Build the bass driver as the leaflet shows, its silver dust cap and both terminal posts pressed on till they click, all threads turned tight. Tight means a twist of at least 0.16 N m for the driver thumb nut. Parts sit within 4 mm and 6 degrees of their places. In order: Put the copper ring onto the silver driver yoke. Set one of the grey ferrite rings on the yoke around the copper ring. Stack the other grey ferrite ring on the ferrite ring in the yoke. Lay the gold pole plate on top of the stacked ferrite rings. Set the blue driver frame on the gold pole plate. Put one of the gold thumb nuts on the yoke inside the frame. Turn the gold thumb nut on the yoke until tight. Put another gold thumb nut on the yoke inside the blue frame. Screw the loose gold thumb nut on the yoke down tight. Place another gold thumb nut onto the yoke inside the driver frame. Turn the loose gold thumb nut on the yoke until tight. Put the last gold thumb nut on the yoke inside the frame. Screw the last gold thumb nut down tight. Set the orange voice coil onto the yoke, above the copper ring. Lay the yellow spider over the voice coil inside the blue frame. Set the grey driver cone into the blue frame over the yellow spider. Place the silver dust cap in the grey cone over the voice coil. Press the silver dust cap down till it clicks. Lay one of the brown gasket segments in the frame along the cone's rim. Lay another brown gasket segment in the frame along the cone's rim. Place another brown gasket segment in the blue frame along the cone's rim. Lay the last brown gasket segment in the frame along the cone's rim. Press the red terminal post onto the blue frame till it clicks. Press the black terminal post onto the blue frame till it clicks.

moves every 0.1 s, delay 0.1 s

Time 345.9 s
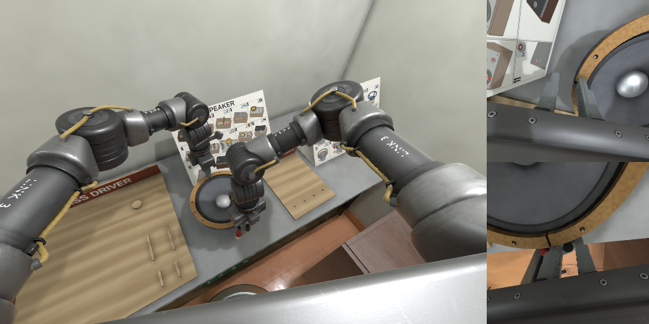C552 R503666312501600492584503555021e552569338 L465661363500600500555500416026e429570320

hold
R501500501
hold
hold
R501499501
R501498501
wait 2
R501499501 L498494500
R501500501500500500510 L494484499501500500540e488485503
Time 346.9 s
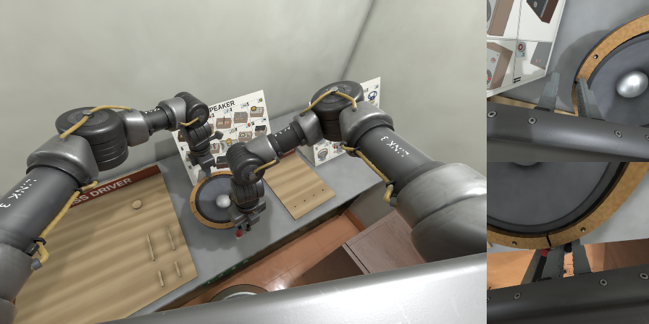C552 R503666312501600492584503555013e552569338 L465661362500600500555500416026e429570320

R501501501500500500508 L483475496501500500540e475472503
R501499500 L469473491500500500540e463464500
R501492499 L458474486500500500540e452467495
R503482499501500500540 L452477484500500500540e450473492
R514474500502500500540 L452480485499500500540e453480488
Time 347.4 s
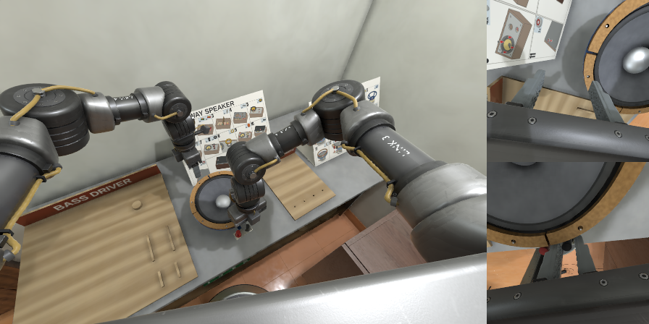C552 R504665312501600492584504554021e552568338 L452650359500600501555501416074e415558320

R527469499502500500540 L457481487499500500528e459483487
R539468499503500500540 L467485489e468487489
R544469499503500501540 L479489492
R544472499504500501540 L490495496
R541474499503500500500 L495498499
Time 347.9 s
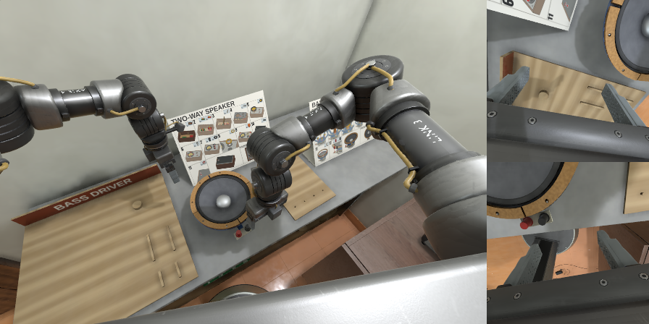C552 R519651312500600497584502555091e564557340 L436643354500600500555500416110e397551314

R531480500503500500500
R521486500
R510493500
R504498499
hold
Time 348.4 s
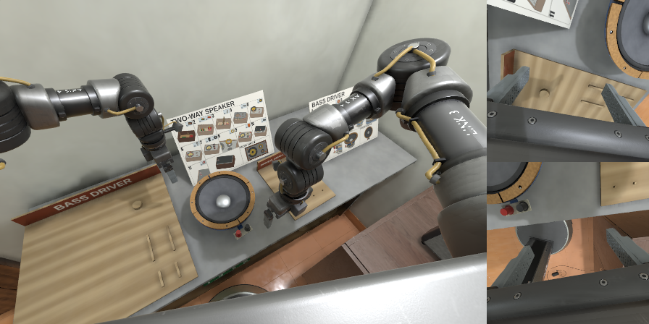C552 R530643311500600500584500555110e578549339 L435643354500600500555500416110e396550314

hold
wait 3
R499499499
hold
hold
hold
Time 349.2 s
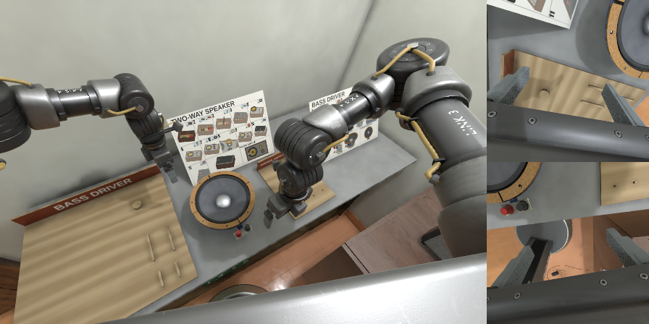C552 R530643311500600500584500555110e577549340 L435643354500600500555500416110e396550314

hold
hold
hold
hold
hold
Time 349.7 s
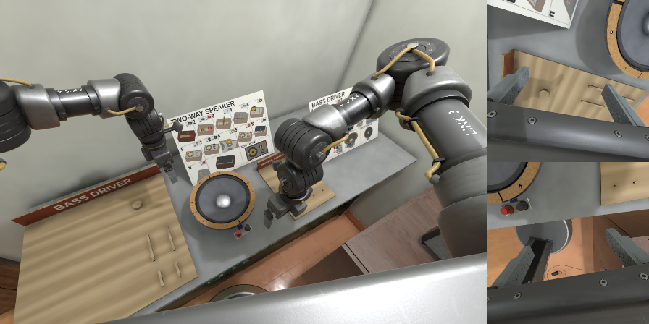C552 R530643311500600500584500555110e577549340 L435643354500600500555500416110e396550314

hold
hold
hold
hold
hold
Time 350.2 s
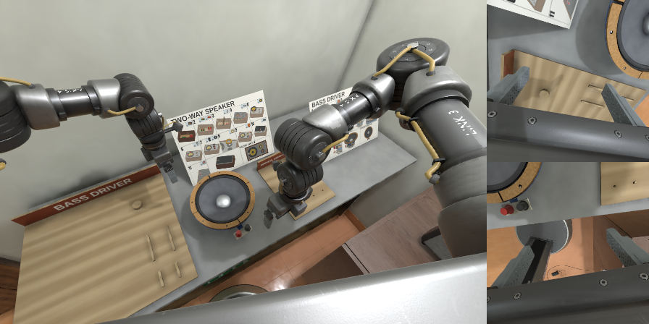C552 R530643311500600500584500555110e577549340 L435643354500600500555500416110e396550314

done
